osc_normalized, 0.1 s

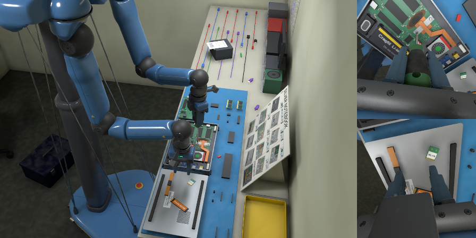R 433 -248 111, 0 0 -100, 100 -1 0, 44. L 456 -5 168, 0 0 -100, 57 -82 0, 33. Base. Camera 618 -1194 1259, -15 73 -67, 98 19 -1

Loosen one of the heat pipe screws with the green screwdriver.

[0.000, 0.000, 0.000, 0.000, 0.000, 0.000, 0.07, 0.004, -0.001, 0.000, -0.001, 0.001, 0.358, 0.49, 0.000, 0.000, 0.000]
